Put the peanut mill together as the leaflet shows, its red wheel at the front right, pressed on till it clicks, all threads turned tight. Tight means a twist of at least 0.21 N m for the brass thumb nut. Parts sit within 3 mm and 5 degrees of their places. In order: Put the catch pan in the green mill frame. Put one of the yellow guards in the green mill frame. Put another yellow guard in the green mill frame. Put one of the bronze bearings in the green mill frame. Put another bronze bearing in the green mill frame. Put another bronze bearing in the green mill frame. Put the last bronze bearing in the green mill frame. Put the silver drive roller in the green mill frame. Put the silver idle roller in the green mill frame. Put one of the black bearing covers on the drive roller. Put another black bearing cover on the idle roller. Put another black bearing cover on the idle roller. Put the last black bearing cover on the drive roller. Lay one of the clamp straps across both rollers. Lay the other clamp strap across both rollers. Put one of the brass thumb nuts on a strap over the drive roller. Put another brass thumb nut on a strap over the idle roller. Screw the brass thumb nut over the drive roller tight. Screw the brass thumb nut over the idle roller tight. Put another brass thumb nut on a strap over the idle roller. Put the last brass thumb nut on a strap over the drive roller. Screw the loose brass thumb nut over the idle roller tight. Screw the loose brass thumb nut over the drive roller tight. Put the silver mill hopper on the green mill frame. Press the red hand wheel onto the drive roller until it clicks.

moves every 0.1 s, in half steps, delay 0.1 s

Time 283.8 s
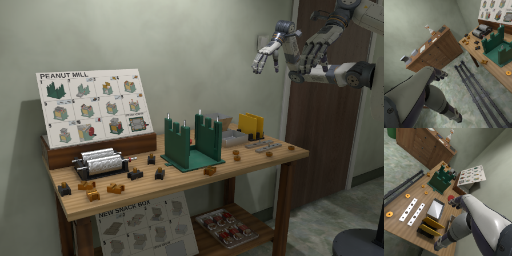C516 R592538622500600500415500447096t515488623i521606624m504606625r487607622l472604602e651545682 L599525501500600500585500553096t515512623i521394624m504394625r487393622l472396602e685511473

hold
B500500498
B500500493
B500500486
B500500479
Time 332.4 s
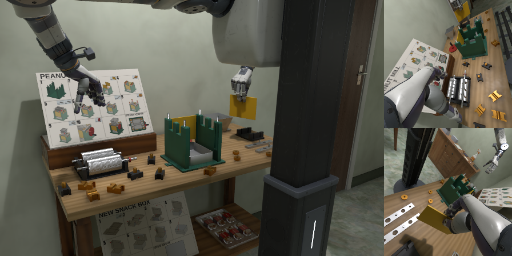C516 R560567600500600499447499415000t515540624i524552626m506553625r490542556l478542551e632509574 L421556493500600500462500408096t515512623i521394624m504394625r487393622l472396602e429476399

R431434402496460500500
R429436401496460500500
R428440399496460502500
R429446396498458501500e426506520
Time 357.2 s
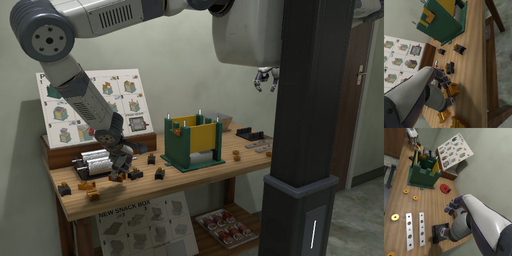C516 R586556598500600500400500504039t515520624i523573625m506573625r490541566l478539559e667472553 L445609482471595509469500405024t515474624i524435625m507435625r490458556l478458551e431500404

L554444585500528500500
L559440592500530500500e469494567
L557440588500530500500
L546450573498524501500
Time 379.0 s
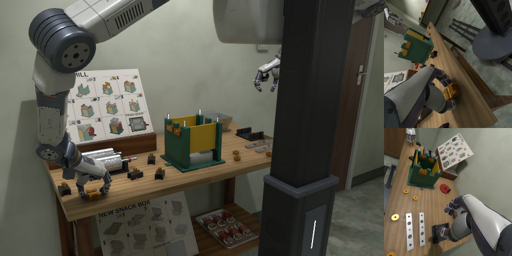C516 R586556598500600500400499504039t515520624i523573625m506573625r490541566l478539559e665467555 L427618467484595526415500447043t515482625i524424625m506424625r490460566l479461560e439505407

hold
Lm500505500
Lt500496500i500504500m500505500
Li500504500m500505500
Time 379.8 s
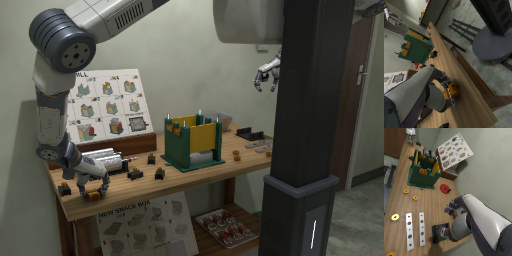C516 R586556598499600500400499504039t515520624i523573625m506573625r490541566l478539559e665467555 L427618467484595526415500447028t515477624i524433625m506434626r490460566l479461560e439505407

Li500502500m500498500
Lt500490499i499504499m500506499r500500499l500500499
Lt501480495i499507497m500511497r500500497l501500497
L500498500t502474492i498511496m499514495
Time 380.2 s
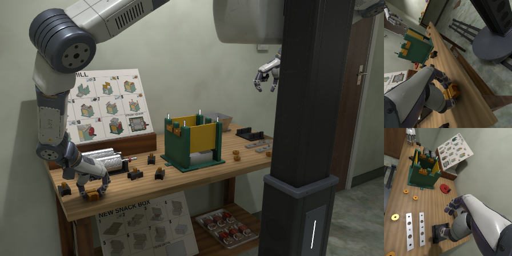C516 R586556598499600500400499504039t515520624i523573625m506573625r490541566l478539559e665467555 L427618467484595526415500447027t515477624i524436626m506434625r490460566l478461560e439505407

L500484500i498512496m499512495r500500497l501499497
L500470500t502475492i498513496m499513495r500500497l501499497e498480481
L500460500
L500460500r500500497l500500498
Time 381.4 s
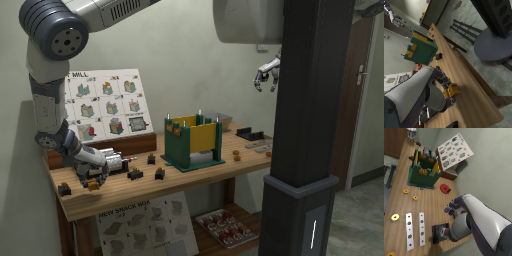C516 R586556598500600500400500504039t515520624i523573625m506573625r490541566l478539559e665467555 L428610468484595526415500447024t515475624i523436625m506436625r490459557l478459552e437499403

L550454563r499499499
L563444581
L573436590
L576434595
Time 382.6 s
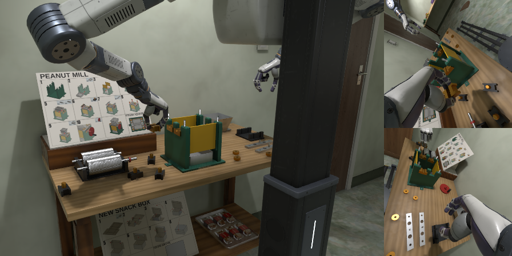C516 R586556598500600500400500504039t515520624i523573625m506573625r490541566l478539559e665467555 L474576523484595527415500448024t515475624i523436625m506436625r490458556l478459551e431505427

L588456598
L593466599
L596474597
L600482595
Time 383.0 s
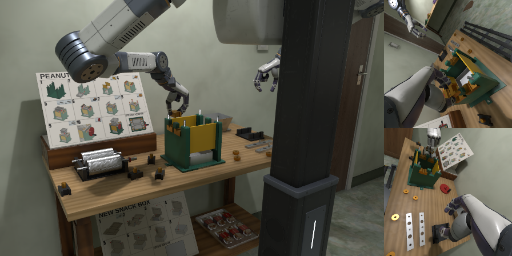C516 R586556598500600500400500504039t515520624i523573625m506573625r490541566l478539559e665467555 L492569542484595527415501448024t515475624i523436625m506436625r490458556l478459551e438518448

L601488593
L593496585
L585500576503500501500
L561510553
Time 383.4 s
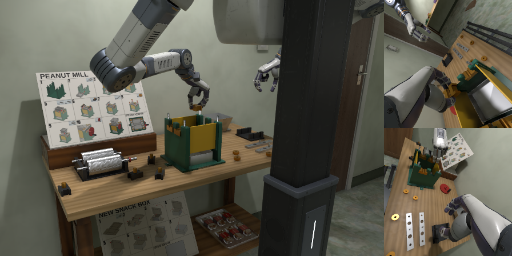C516 R586556598500600500400500504039t515520624i523573625m506573625r490541566l478539559e665467555 L511568560484595527415500448024t515475624i523436625m506436625r490458556l478459551e452525468

L539518533
L516530515
L506532504
L499522498
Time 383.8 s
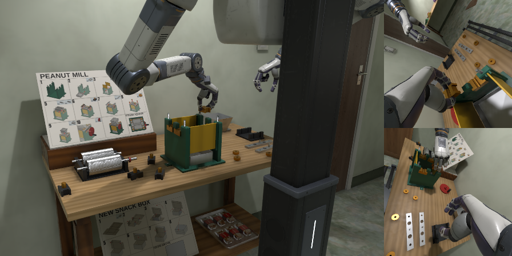C516 R586556598500600500400500504039t515520624i523573625m506573625r490541566l478539559e665467555 L517573564484595528415501448024t515475624i523436625m506436625r490458556l478459551e457528473

L499508498t501475492i499512496r500499499
hold
hold
hold
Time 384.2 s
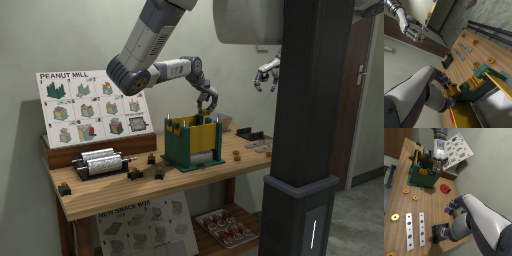C516 R586556598499600500400499504039t515520624i523573625m506573625r490541566l478539559e665467555 L516574564484595528415501448024t515475624i524436625m506436625r490457556l478459551e457528472

L500502500
L501506502498500501500
L503512501
L501516502
L500522500
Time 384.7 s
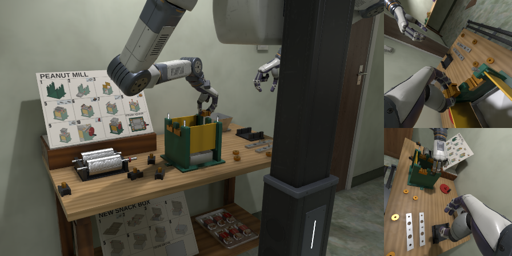C516 R586556598500600500400500504039t515520624i523573625m506573625r490541566l478539559e665467555 L517575564483595527415500448024t515475624i524436625m506436625r490457556l478459551e458528473

L499526498
L499532498
L500534500
L500532500
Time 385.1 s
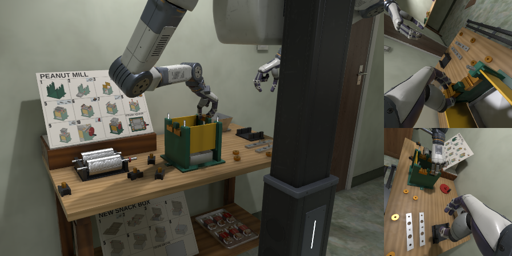C516 R586556598500600500400500504039t515520624i523573625m506573625r490541566l478539559e665467555 L516582564483595527415500448024t515475624i524436625m506436625r490457556l478459551e460529472

L502526499
L499514498
L500504500
hold
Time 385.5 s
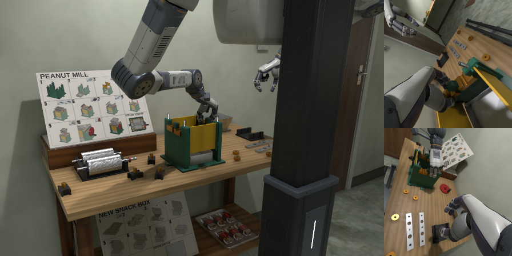C516 R586556598500600500400500504039t515520624i523573625m506573625r490541566l478539559e665467555 L517586564483595527415500448024t515475624i524436625m506436625r490457556l478459551e461530472

hold
Lt501487497i499506498m500507497
L500500500t501500500i500500501m500501500
Lt500502500i500498500m500498500
L500498500t500504500i500496500m500496500
L500488500t500506500i500492500m500491500r500501502l500501502
L500474500t500505500i500492500m500492500r501503503l501503503
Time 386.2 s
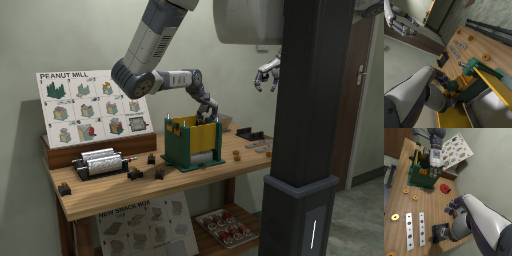C516 R586556598499600500400499504039t515520624i523573625m506573625r490541566l478539559e665467555 L517586564483595527415500448030t515478624i524433625m506433625r490457556l478459551e460530472

L500458500t500501500i500495500m500495500r500501505l501502505
L500450500r500501503
L500452500t500498500r499499505
L500464500l500500502
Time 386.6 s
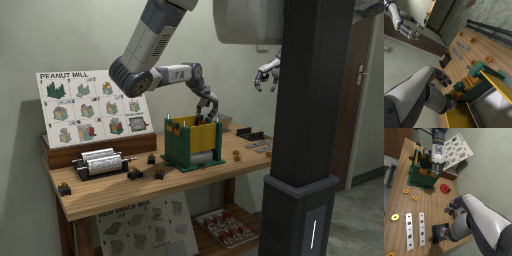C516 R586556598499600500400499504039t515520624i523573625m506573625r490541566l478539559e665467555 L517577564483595527415500448039t515481624i524427625m506426625r490459561l479461556e458528472

L500480500
Lr500500502l500500502
hold
Ll501500502
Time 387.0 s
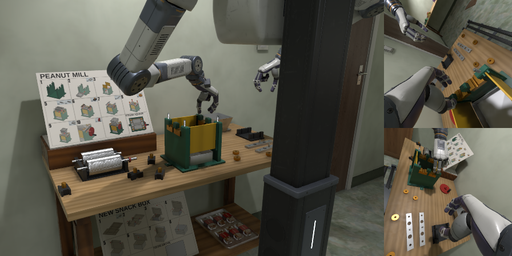C516 R586556598499600500400499504039t515520624i523573625m506573625r490541566l478539559e665467555 L517574564483595527415500448039t515480624i524427625m506426625r490459565l478461558e458528473

L500500500r500501501
Lt500501500i500497500
Lt500514501i500482499m500490500r500500503l500500501
Lt497533497i499466494m500472497r499491529l500500515
Lt498546488i498453484m499455489r495455549l497481540
Lt499539485i497465485m498459486r495424539l493439539
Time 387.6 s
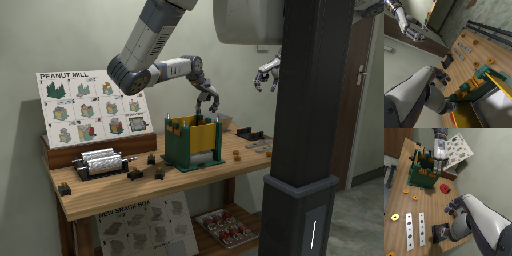C516 R586556598500600500400499504039t515520624i523573625m506573625r490541566l478539559e665467555 L517574564483595527415500448083t513502624i523401623m506407624r489457584l479462569e458528473

Lt502525484i498477487r499426511l488417509
Lt502511491i499491494m499486491r502456492l494437487
Lt502505495r503483493l498471480
Lr501490494l501491490
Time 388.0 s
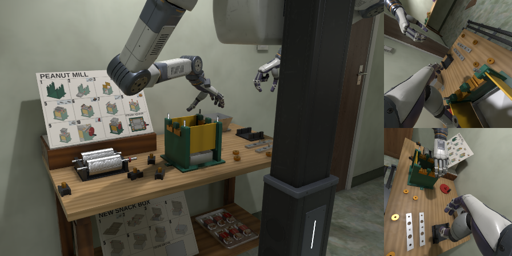C516 R586556598500600500400499504039t515520624i523573625m506573625r490541566l478539559e665467555 L517574564483595527415500448096t514535608i521371608m504374611r487379610l468384593e458528473

L491500495t500493506i500505504m500504504r500501503l503504504
L479498488t500490508m500509508r499503503l502504505
L458498475t500493506i500505504m500505504
L436496461t500498502i500504504m500505504r500504503l501502502
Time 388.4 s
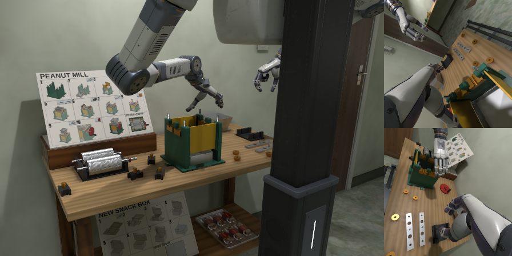C516 R586556598499600500400499504039t515520624i523573625m506573625r490541566l478539559e665467555 L514573563483595527415500448096t515529613i521375611m504376614r488376610l471381591e455527470

L415496448i500504503r500503503
L398494439t500499500i500504503l500501501
L388494432501500502500i500501500
L385494431t500497501i500503501m500502500
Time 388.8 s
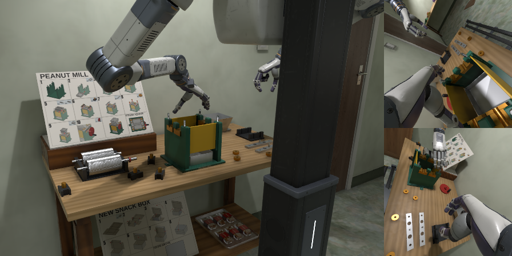C516 R586556598499600500400499504039t515520624i523573625m506573625r490541566l478539559e665467555 L499573554483595527415500448096t515528614i521379614m504379616r487379613l472383592e445523460

L385496431t499500500i500501501m500501500
L384496434t500498501i500501501m500502501
L388500437502500499500t500491504i500505502m500503501
L391506439503500501500t500501500i500499500m500499500
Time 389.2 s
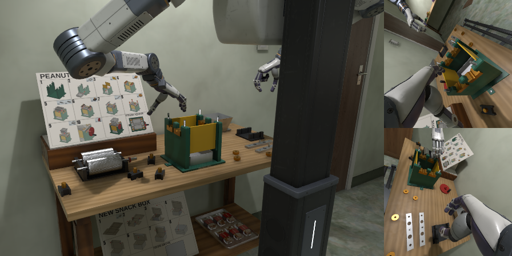C516 R586556598499600500400499504039t515520624i523573625m506573625r490541566l478539559e665467555 L476572540483594528415500448096t515526615i521381615m504380616r487379613l472383592e433511442

L402510448t500503499i500498500
L421512461501498502500t500505498
L445512475
L462514484501500502500
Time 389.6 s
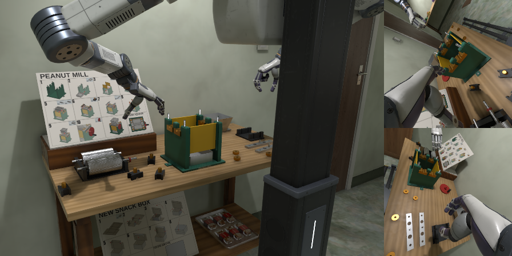C516 R586556598499600500400499504039t515520624i523573625m506573625r490541566l478539559e665467555 L456573530482594530415500448096t515526615i521380615m504380617r487379613l472383592e428502430

L472514491501500502500
L471516489501500502500
L463524482
L446540472503500501500
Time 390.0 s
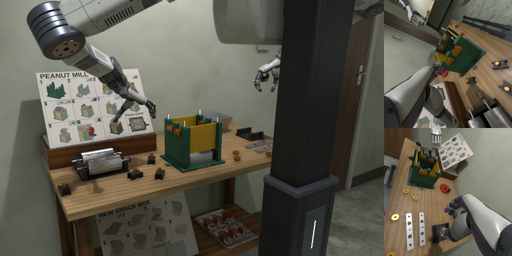C516 R586556598499600500400499504039t515520624i523573625m506573625r490541566l478539559e665467555 L449576527481593530415500447096t515526615i521380616m504380616r487379613l472383592e428500427

L430556461
L421572450501500502500
L422578448
L430574452
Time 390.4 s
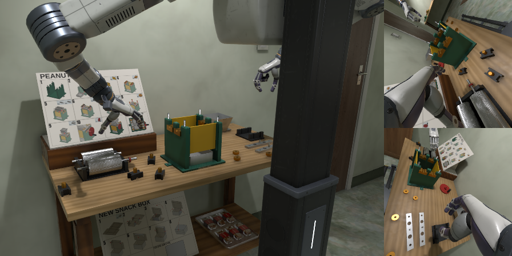C516 R586556598499600500400499504039t515520624i523573625m506573625r490541566l478539559e665467555 L434588519481593531415500447096t515526615i521380616m504380616r487379613l472383592e431503423

L445558461
L461542472
L477526482
hold
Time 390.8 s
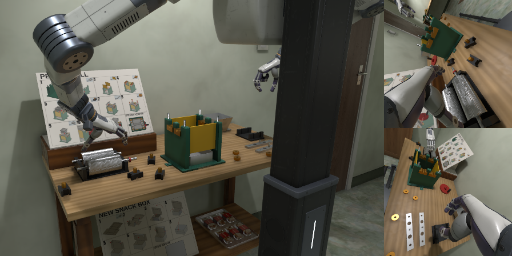C516 R586556598499600500400499504039t515520624i523573625m506573625r490541566l478539559e665467555 L424599512481593531415500447096t515526615i521380616m504380616r487379613l472383592e434508424

hold
L500500500
hold
L500502500
L501510502
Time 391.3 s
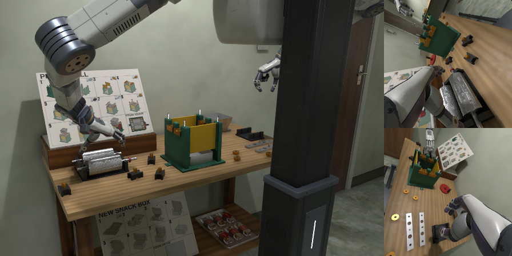C516 R586556598500600500400499504039t515520624i523573625m506573625r490541566l478539559e665467555 L423600511480593531415500447096t515526615i521380616m504380616r487379613l472383592e434508424

L499522503
L499532503
L498536501
L501534502
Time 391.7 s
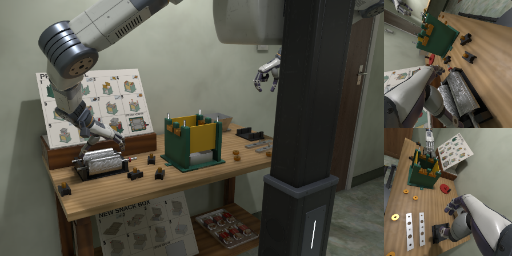C516 R586556598500600500400499504039t515520624i523573625m506573625r490541566l478539559e665467555 L423604511481593531415500448096t515526615i521380616m504380616r487379613l472383592e436512426

L500528500e508514514
L502518499e504506509
Le502500504
hold
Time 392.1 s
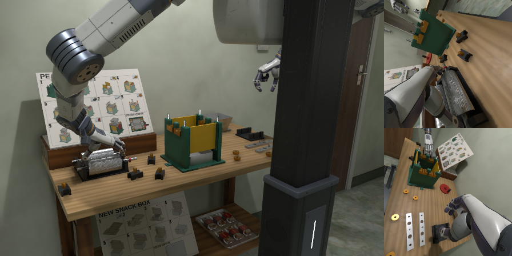C516 R586556598500600500400499504039t515520624i523573625m506573625r490541566l478539559e665467555 L423609511480593531415500447096t515526615i521380616m504380616r487379613l472383592e437514428

Lt500498501i500507504m500505503r500506504l500505504
Lt500495503
Li500506504m500505504r500506504l500505504
Lm500504503r500505503l500505504
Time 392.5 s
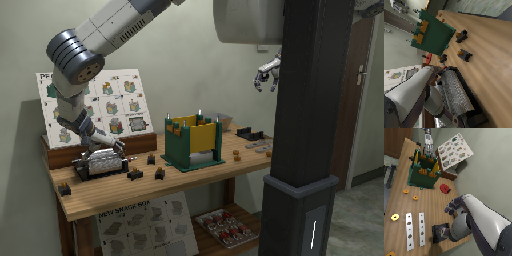C516 R586556598499600500400499504039t515520624i523573625m506573625r490541566l478539559e665467555 L424609512480593531415500447096t515523617i521385619m504384619r487384616l472388596e437514428

Lt500498501i500499499m500504503r500505503l500506504
Lt500497501m500505503r500505503l500505504
Lt500497502m500505503r500505503l500505503
Lt500497502m500501500r500505502l500504503
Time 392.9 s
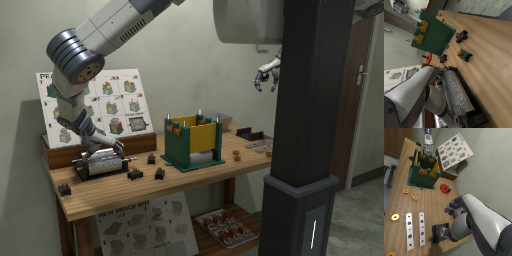C516 R586556598499600500400499504039t515520624i523573625m506573625r490541566l478539559e665467555 L424609512480593531415500447096t515520618i521385618m504387622r487389620l472393600e437514428

Lt500497501i500502501m500503500r500501500l501500500
Lt501486504i500507503m500506501l500498499
Lt501475505i500513505m500510502
L500500500502498499500t501473505i500514504m500512502
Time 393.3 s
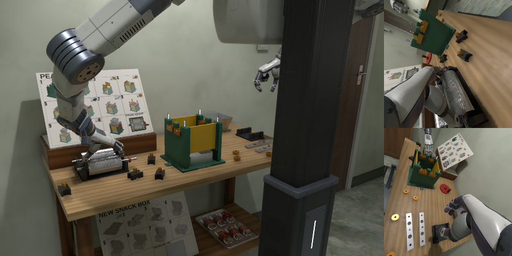C516 R586556598499600500400499504039t515520624i523573625m506573625r490541566l478539559e665467555 L423609511480593531415499447096t515517620i521386619m504387623r487392621l472395602e437514428

Lt500474504i499516505m500515503r500502501l500501501
hold
L501500502500500500500t501475504m499516503
L501488502
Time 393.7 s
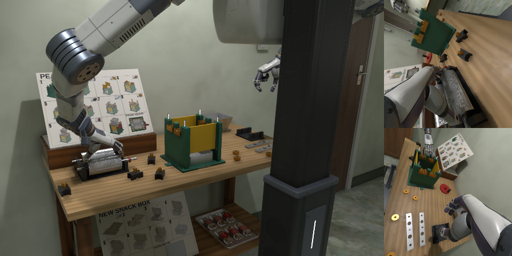C516 R586556598500600500400500504039t515520624i523573625m506573625r490541566l478539559e665467555 L423609511480593532415500447096t514514621i521386619m505387623r488393621l472395602e437514428

L502474504
L502454504
L501440502t498477503i499518506m500517503
L501438497
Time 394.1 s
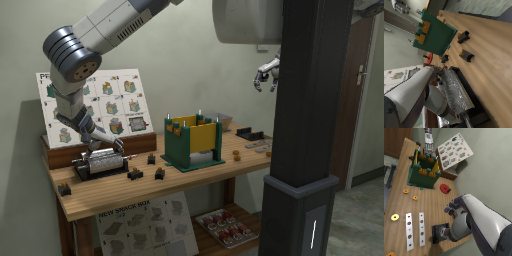C516 R585556598500600500400500504039t515520624i523573625m506573625r490541566l478539559e665467555 L423606512480593531415500447096t518514622i521385618m504386623r488394622l472396602e436512426

L501452497t495478503m500518503
L500470500
hold
Lt494478503i500520507
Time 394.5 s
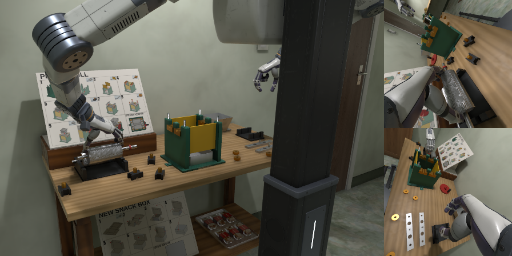C516 R586556598500600500400500504039t515520624i523573625m506573625r490541566l478539559e665467555 L423597511480593531415500447096t518514622i521384618m505386623r488394622l472396602e433506423

hold
hold
hold
hold
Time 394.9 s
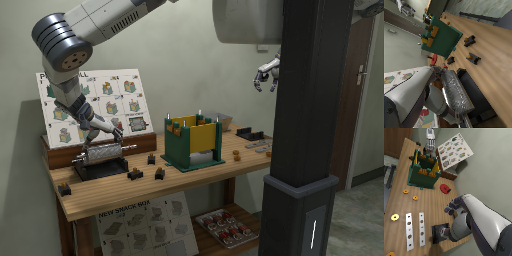C516 R586556598500600500400500504039t515520624i523573625m506573625r490541566l478539559e665467555 L423597512480593531415500447096t516515622i522385619m505386623r488394622l472396602e433506423

L502494499
hold
hold
L514482502t495478503m500517503
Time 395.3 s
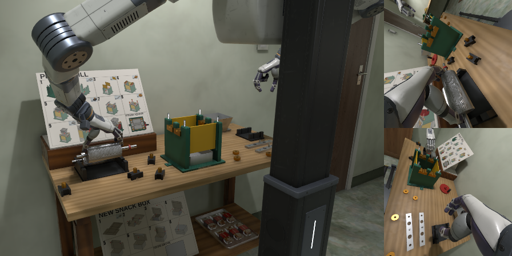C516 R586556598500600500400500504039t515520624i523573625m506573625r490541566l478539559e665467555 L423597512480593532415500447096t516515622i522385619m505387623r488394622l472396602e433506423

L530468508
L549448517e482468490
L564436524e479462492
L574426528e480460494
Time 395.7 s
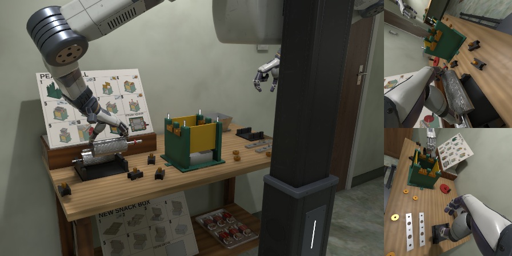C516 R586556598500600500400500504039t515520624i523573625m506573625r490541566l478539559e665467555 L431589515480593531415499447096t515515621i522385619m505386623r488394622l472396602e430501421

L579422528e484466498
L581418529e486472502
L579422530e488480508
L582426531t497479503i498520506m500518503
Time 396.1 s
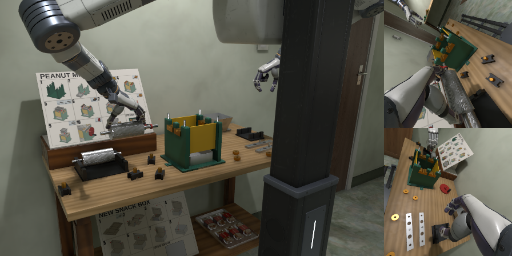C516 R586556598500600500400500504039t515520624i523573625m506573625r490541566l478539559e665467555 L445576520479593531415499447096t515515621i522385619m505386623r488394622l472396602e428496421

L585430534
L591436536499502498500
L592440539
L592448539
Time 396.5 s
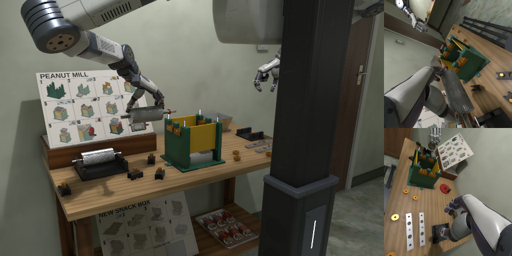C516 R586556598500600500400500504039t515520624i523573625m506573625r490541566l478539559e665467555 L462563527480593531415499447096t515515621i522385619m505387624r488394622l472396602e427497425

L591456540502500499500
L575468534
L561478527
L547486521t498480503
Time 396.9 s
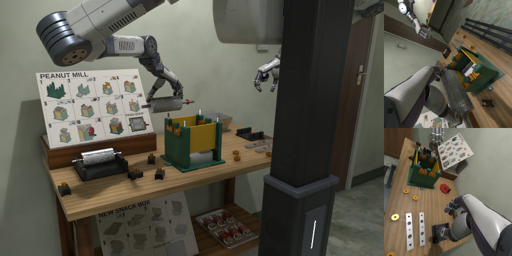C516 R586556598500600500400500504039t515520624i523573625m506573625r490541566l478539559e665467555 L479556535480593532415499447096t515515621i522385619m505387624r488394622l472396602e430506436

L541488517
L539488518
L546488519
L567490527
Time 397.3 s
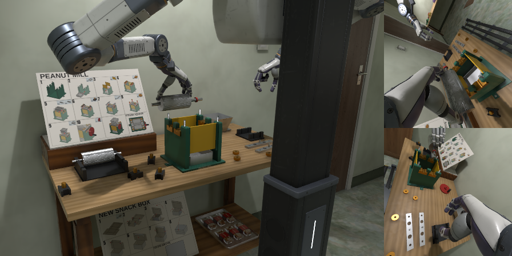C516 R586556598500600500400500504039t515520624i523573625m506573625r490541566l478539559e665467555 L486555538480593532415500447096t516515622i522385619m505387624r488394622l472396602e432510441

L585498532500500500500
L588520524
L577544509
L551558492
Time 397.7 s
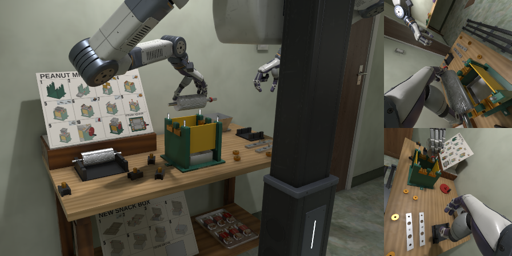C516 R586556598500600500400500504039t515520624i523573625m506573625r490541566l478539559e665467555 L503559544480593531415499447096t516515622i522385619m505387624r488394622l472396602e442521453

L530556484t496481503i499521506m499518502
L509548485
L503536492
L499520498
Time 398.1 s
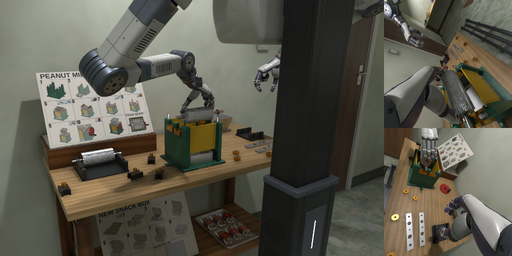C516 R586556598500600500400500504039t515520624i523573625m506573625r490541566l478539559e665467555 L507570541480593531415499447096t516516621i522386619m505387624r488394622l472396602e446525450

hold
hold
hold
hold
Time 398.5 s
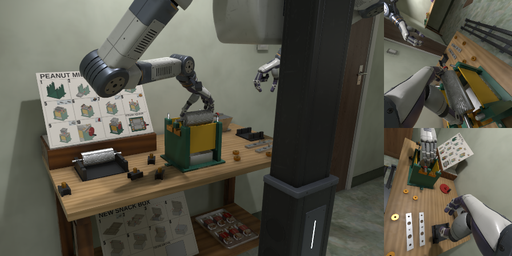C516 R586556598500600500400500504039t515520624i523573625m506573625r490541566l478539559e665467555 L507571542480593531415499447096t516516621i522386619m505387624r488394622l472396602e446525450

hold
L502494499t495480503m500518503
L502494499
hold
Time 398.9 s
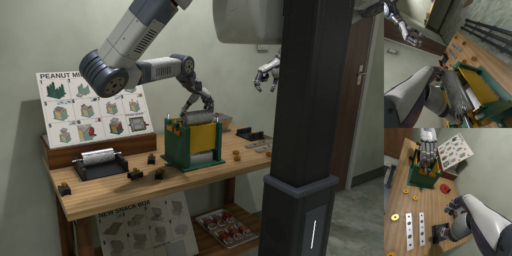C516 R586556598500600500400500504039t515520624i523573625m506573625r490541566l478539559e665467555 L507571542480593531415499447096t516516621i522386619m505387624r488394622l472396602e446525450

hold
L500496500
L500500500501502502500
L500506500
L502512499500500500500
